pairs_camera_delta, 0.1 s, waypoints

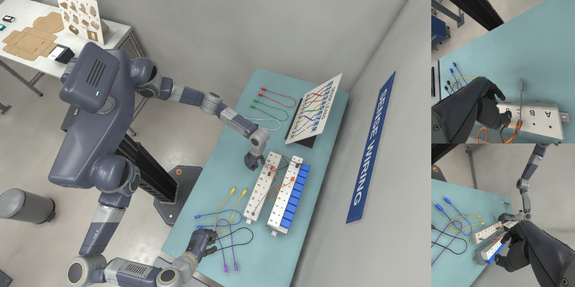R -8 356 852, 66 29 69, -6 -90 44, 14, tips 15 26 124, 15 68 125, 6 43 74, -10 40 66, -22 39 59. L 219 103 1190, 60 47 65, 80 -38 -47, 15, tips 15 -26 124, 15 -68 125, 6 -44 74, -10 -40 66, -22 -39 59. Base. Camera 1222, -12 -43 -89

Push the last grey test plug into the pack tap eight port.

R: position x=-1 y=+0 z=+0 rotation rx=+0.0 ry=+0.0 rz=+0.1 grip=+1 thumb thumb_x=+0 thumb_y=+0 thumb_z=+0 index index_x=+0 index_y=+0 index_z=+0 middle middle_x=+0 middle_y=+0 middle_z=-1 ring ring_x=+0 ring_y=+0 ring_z=+0 little little_x=+0 little_y=+0 little_z=+0 | L: position x=+2 y=-4 z=+6 rotation rx=-2.9 ry=-6.7 rz=-5.6 grip=-1 thumb thumb_x=+0 thumb_y=+0 thumb_z=+0 index index_x=+0 index_y=-1 index_z=+0 middle middle_x=+0 middle_y=+1 middle_z=-1 ring ring_x=+0 ring_y=+0 ring_z=-1 little little_x=+0 little_y=+0 little_z=+0 | base forward=+0 left=+0 turn_left=+0.0
